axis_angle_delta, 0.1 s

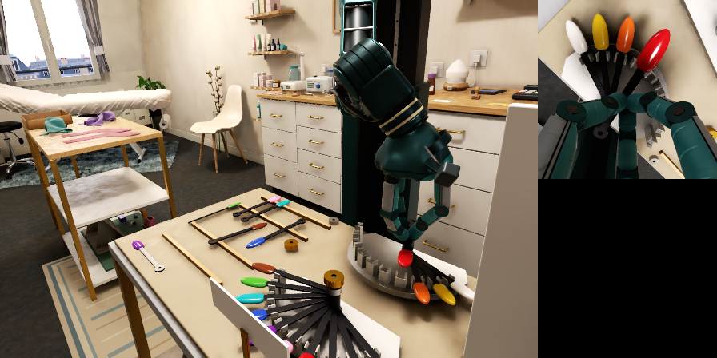R 468 279 110, 0 0 -100, 21 -98 0, 0, tips 0 -9 152, 6 4 152, -7 4 151. Base. Camera 942 424 377, -71 -61 -35, -63 77 -6

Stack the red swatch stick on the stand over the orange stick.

position: 0.0 -0.6 -0.4; rotation: -0.93 0.21 -0.30 0.1; thumb: 0.0 0.8 -0.4; index: -0.9 -0.5 -0.6; middle: 0.8 -0.5 -0.5
base: 0.0 0.0 0.0
